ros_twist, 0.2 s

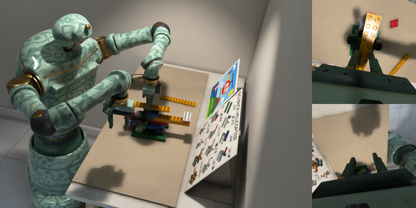R 527 -119 201, 1 0 -100, -92 -40 -1, 50. L 512 115 159, 1 0 -100, -40 92 0, 31. Base. Camera 1162 -914 1084, -41 69 -60, 83 56 7

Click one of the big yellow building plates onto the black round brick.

right_twist: {linear: {x: 0.000, y: 0.000, z: 0.000}, angular: {x: 0.00, y: 0.00, z: 0.00}}
right_gripper: {position: 0.050}
left_twist: {linear: {x: 0.000, y: 0.001, z: -0.027}, angular: {x: 0.01, y: 0.03, z: 0.00}}
left_gripper: {position: 0.000}
cmd_vel: {linear: {x: 0.000, y: 0.000}, angular: {z: 0.00}}
